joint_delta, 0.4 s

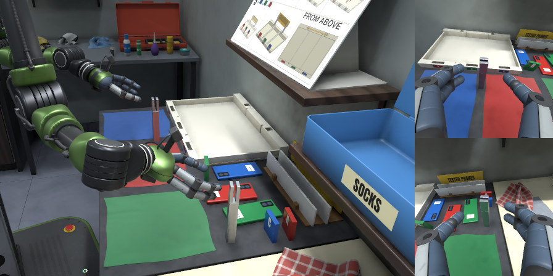R joints 82 12 87 71 -110 20, 358 -663 187, 85 -25 -47, -28 -96 0, 71, tips 0 -44 146, 12 43 147, -12 43 147. L joints -56 -17 117 8 -31 100, 401 -128 186, 84 -25 -47, -29 -96 0, 69, tips 0 44 146, 12 -43 147, -12 -43 147. Torso joints 657. Base. Camera 21 -1203 625, 47 75 -47, 86 -51 3

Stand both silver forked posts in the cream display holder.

R500500504501499504501t500500500i500500500m500500500 L499501504497495503501t500500500i500500500m500500500 T457
